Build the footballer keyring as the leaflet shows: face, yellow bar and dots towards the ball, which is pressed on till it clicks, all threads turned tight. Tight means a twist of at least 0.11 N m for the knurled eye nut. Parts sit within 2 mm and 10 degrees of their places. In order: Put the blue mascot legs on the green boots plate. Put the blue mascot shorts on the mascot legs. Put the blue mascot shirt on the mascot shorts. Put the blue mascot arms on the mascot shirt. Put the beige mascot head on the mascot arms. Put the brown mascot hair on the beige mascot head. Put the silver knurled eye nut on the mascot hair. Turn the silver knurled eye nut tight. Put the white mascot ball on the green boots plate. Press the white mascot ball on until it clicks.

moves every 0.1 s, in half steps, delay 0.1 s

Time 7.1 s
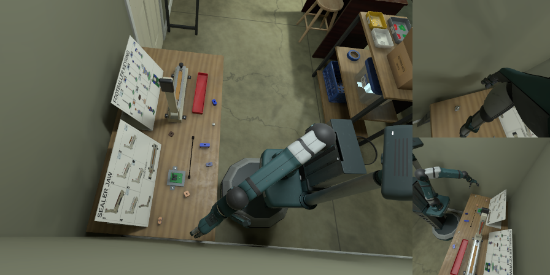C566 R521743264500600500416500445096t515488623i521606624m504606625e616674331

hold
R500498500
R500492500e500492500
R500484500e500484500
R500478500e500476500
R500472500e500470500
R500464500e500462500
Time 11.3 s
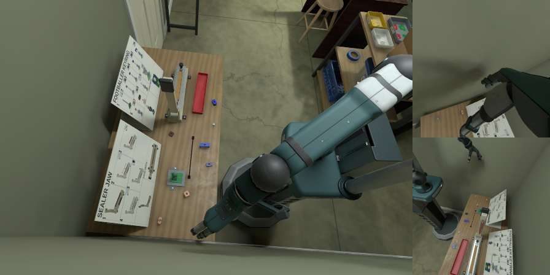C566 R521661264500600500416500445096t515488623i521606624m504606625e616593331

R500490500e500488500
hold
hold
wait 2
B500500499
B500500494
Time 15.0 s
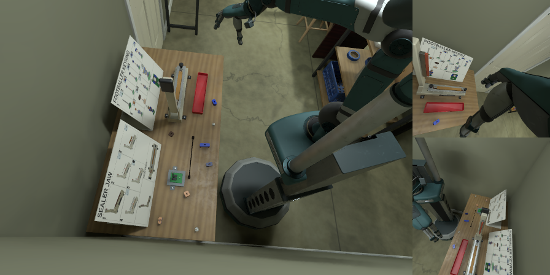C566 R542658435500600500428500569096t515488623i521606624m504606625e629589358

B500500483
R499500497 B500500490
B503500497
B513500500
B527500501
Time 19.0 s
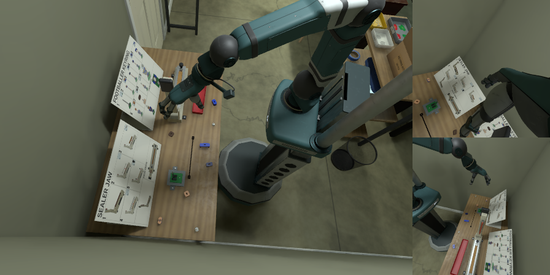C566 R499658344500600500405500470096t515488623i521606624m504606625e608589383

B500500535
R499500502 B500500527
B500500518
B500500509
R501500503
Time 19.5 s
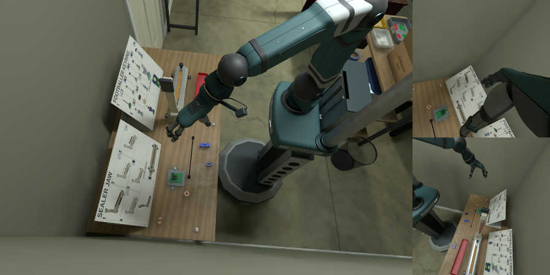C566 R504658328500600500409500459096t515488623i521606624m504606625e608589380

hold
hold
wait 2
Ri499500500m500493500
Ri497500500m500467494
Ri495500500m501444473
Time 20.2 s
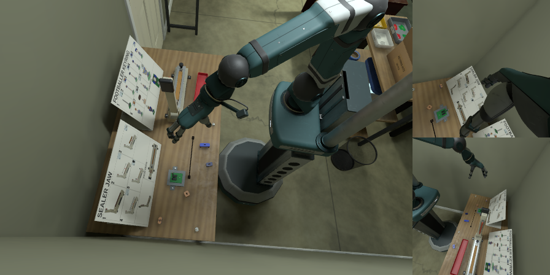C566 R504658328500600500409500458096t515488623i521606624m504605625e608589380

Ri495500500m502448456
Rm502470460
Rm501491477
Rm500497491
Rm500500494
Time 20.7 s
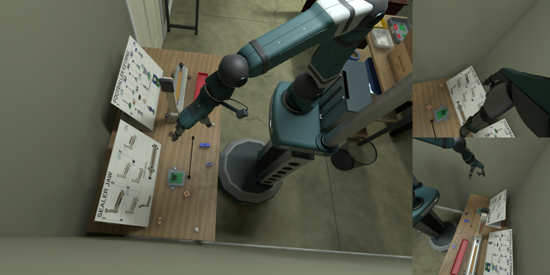C566 R504658328500600500409500458072t515488623i515605624m506544579e608589380

hold
hold
hold
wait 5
R496518495498502499500t500502501i500496501
R490542486496504500500t500512502i500483502
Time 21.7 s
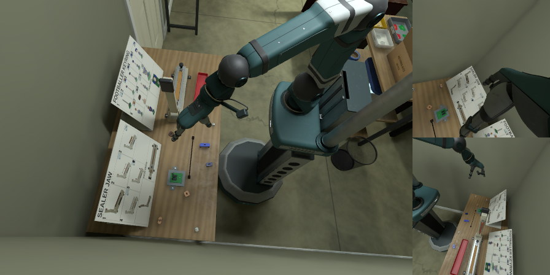C566 R504658328500600500409500458072t515488623i515605624m506544574e608589380

R482570477493506500500t500512501i500483501
R476588471490508501500t500513501i500487501
R475602468486512500500i500489500
R474608467483516501500i500488500
R473612464481518500500t500502498
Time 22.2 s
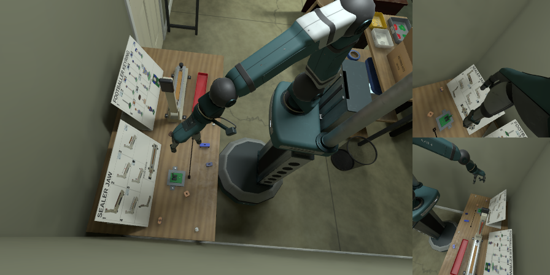C566 R499680321500600491406497466045t515504626i515584626m506544574e594592373

R473612464479518499500t500507499i500488500
R475612465477520500500t500510500i500495500
R475612465477520500500t500511500i500495500
R476612463475520498500t500511500i500496500
R476612463475520498500t500510500
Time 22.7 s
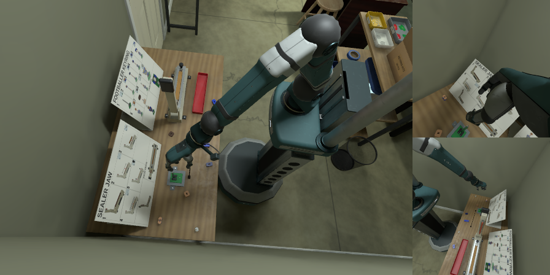C566 R492707312499597474402494482031t515512625i515572626m506544574e579600365

R477612465475520498500t500506500i500499500
R477612465472520499500t500507499i501490498m500500499
R477614462473518497500t500504500i500499500m500499500
R477612462475516498500t500508498i500491498m500500499
R478612460478514498500t501517496i501486496m500500497
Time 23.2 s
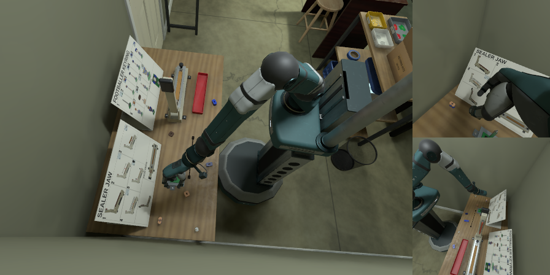C566 R486736301495588454400495501016t516524624i516565625m506544574e560620352

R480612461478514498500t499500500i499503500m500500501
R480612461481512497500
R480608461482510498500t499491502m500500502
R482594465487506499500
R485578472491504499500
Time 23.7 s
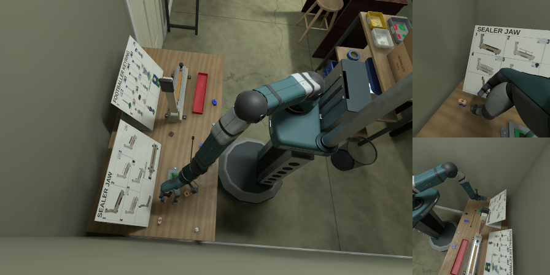C566 R480766290492579439401499513014t515527624i515567625m506543574e548648342

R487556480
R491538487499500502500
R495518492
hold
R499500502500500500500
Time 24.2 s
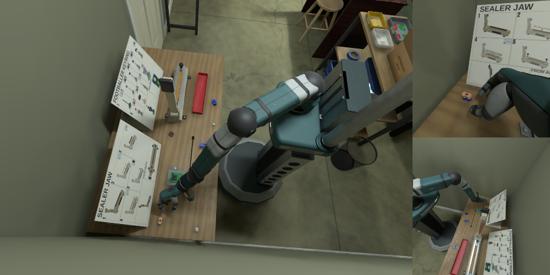C566 R478779284491577436401500514016t515525624i515568625m506544574e546663339

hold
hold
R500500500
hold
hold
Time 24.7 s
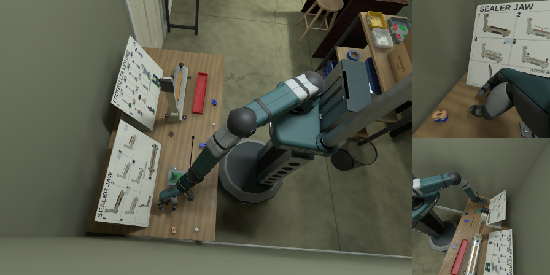C566 R477780284491577436401500514016t515525624i515568625m506544574e546664339

R504486493506494501500
R511476483513488501500
R521480466525476502500
R531492451535466501500
R534502446535462501500
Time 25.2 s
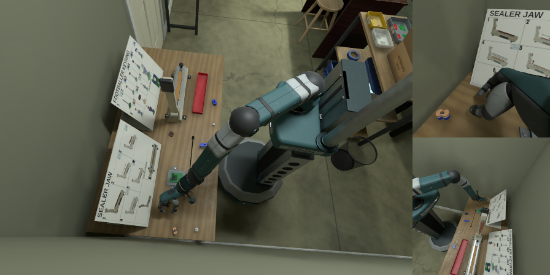C566 R480777281497582444400499504016t515525624i515568625m506544574e547660337

R535508449531464500500
R529512461521474501500
R520510475509486501500
R511506486503494499500
R505502496
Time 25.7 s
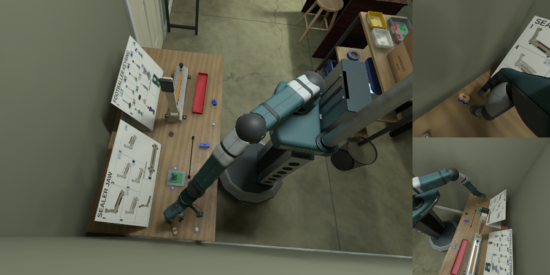C566 R488779270508593465403500477016t515525624i515568625m506544574e551660331

hold
hold
R496508483
R493518465498498499500
R491534461
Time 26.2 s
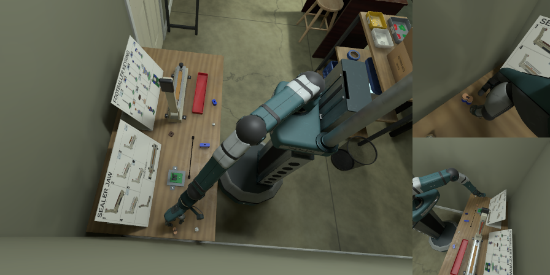C566 R488781266509593465403500476016t515525624i515568625m506544574e552664330

R493542470499498502500t500506500i500495500
R497540482499498502500t500502500i500497500
R500530493t501505499i501496499m500500498
R500516500t500504500i500496500m500500501
Rm500500501
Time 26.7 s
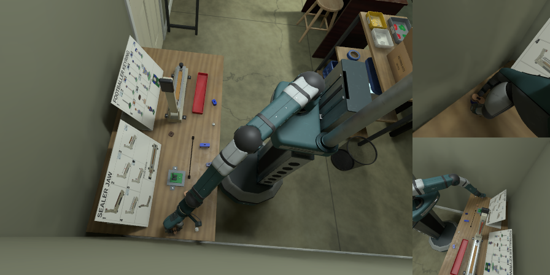C566 R487790262509593464403500475009t516530624i516563625m506543573e552675329

Rm500500501
Rt499503500i500496500
Rt499504500i500496500
Rt499505500
R498498499t500503499
R498482499t500507498i501494498m500500497
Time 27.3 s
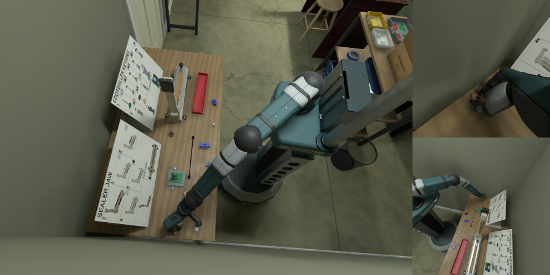C566 R487789262509593464403500475005t516532625i515560626m506543574e552675329

R498460503t500505498i501495498
R496436518500504500500i501494499m500500497
R493420538500506500500i501495499m500500497
R487420563500510500500m500500497
R482428585500512500500
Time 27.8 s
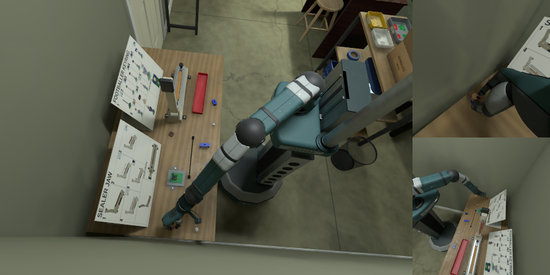C566 R485775267508593463403499478004t515533624i516560626m506544570e551657332

R482440600501516498500t501506499m500500498
R486452609501516498500t501507499i501494498m500500498
R490462614501516498500i501493498
R492468618501518498500t501508498m500500498
R497476618501518498500m500501498
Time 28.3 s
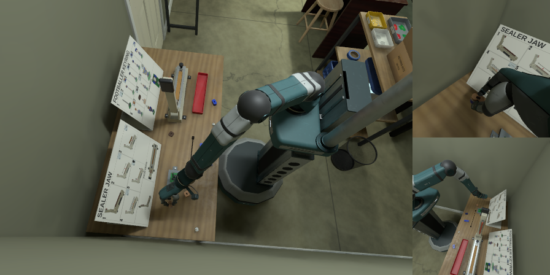C566 R482762295503593463400500492004t515533625i516559626m506544567e550639346

R500480616500518500500m500501498
R503486604500516500500
R506490589501514498500
R507496568501510498500
R504498547500508500500
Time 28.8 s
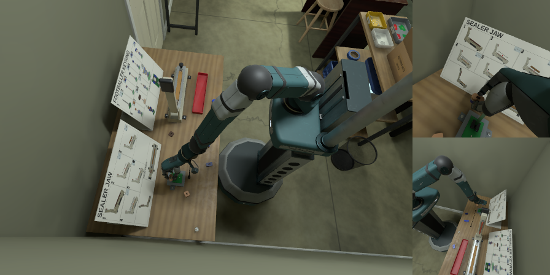C566 R483757319498593463400500506004t515533625i516560626m506545565e549631356

R501500524t501506498
Rt501504499i500495498m500499500
R501500503m500499501
Rt501505499m500499502
hold
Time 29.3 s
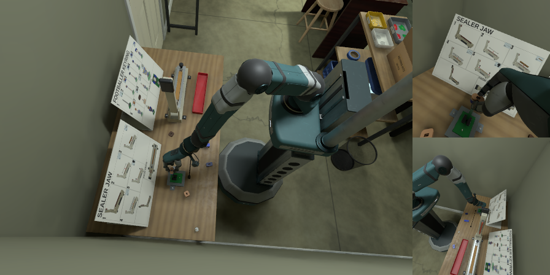C566 R483757325496593463400500510005t516533625i516560625m506544566e549630358

R500508500
R500516500
R500520500
R500518500
R500520500
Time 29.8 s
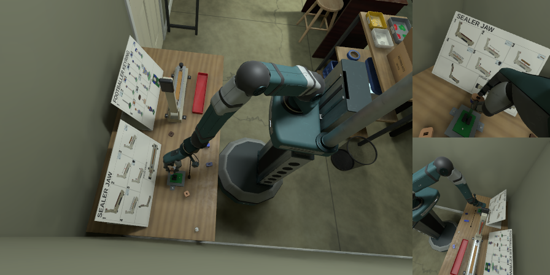C566 R483760325496593463400500510004t516533625i516560625m506544567e547633358

R500524500
R500538500
R502550501
R501558503
R499558502
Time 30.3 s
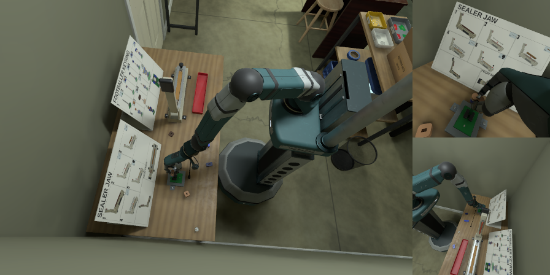C566 R483770325497593463400500510004t516533625i516560625m506544567e543642356

R499556502
R500552500
R502540501
R501526503t500504499i500496499m500500501
R499512502t500501500i500499500m500500501
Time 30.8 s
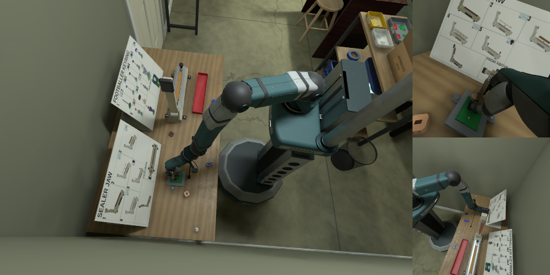C566 R483783325497593463400500510004t516533625i516560625m506544567e540652355

Rt500499500i500501500m500500499
Rt500497500i500503500m500500499
Rt500495500i500505500
Rt500491500i500509500m500500502
Rt500494500i500507500m500501504
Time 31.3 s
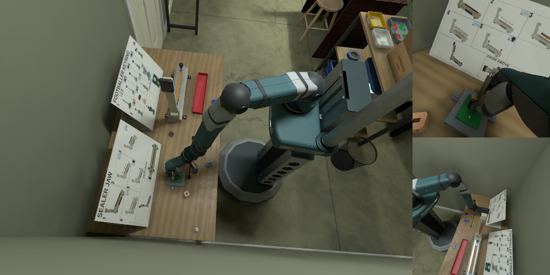C566 R483784325496593463400500510009t516530625i516563626m507544567e540653355

hold
Rm500501503
Rm500500502
Rm500500502
hold
Rm500500502
hold
Rm500499501
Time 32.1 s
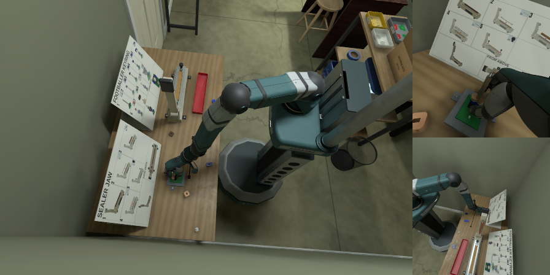C566 R483784325496593463400500510019t516524625i516570626m507544573e540653355

R501498503t500495500i500505500
R503486511500502500500t500492500i500508500
R506474520500504500500
R519468526502502501500
R537470528504498500500
R565478529510490499500
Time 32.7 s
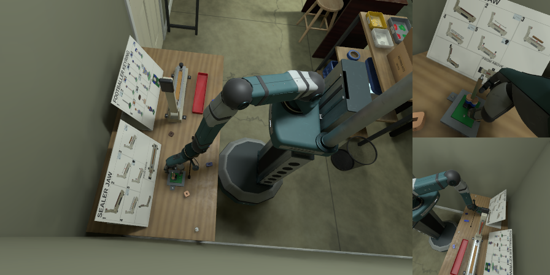C566 R486779330495593463401499511030t515516625i516577626m507544574e541646358

R590488530514484500500
R605498528516480501500
R609504526517478499500
R608510523517476499500
R607512522514478500500
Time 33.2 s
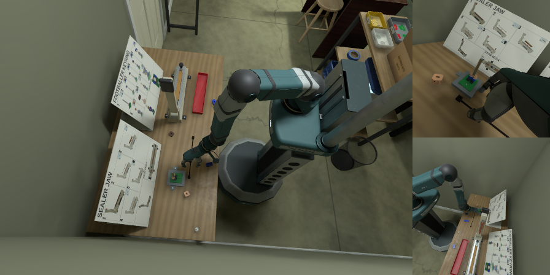C566 R508777337500597474400499497030t515516625i516578626m507544574e544640357

R593512521512482500500
R578512518508486498500
R558512513506492499500
R540508508
R521504504
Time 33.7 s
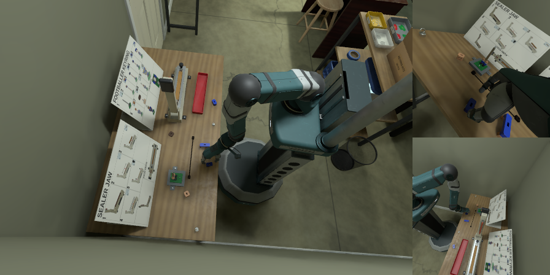C566 R531780343502599484402500482030t515516625i516578626m507544574e544642354

hold
hold
hold
R488518497
R475536494t500507500i500494500
